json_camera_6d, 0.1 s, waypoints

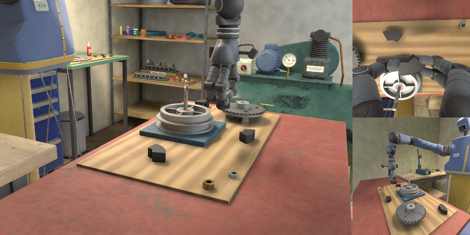R 137 -46 977, -1 96 29, -49 24 -83, 43, tips 0 -36 159, 15 27 160, -15 33 159. Camera 374, 3 -96 -29
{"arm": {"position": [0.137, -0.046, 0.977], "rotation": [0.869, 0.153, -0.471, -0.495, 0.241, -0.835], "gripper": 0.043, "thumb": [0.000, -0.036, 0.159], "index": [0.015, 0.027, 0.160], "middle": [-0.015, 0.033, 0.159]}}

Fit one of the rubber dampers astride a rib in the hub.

{"arm": {"position": [0.088, -0.097, 1.003], "rotation": [0.814, 0.187, -0.549, -0.580, 0.219, -0.785], "gripper": 0.029, "thumb": [0.000, -0.031, 0.158], "index": [0.015, 0.023, 0.158], "middle": [-0.015, 0.030, 0.158]}}
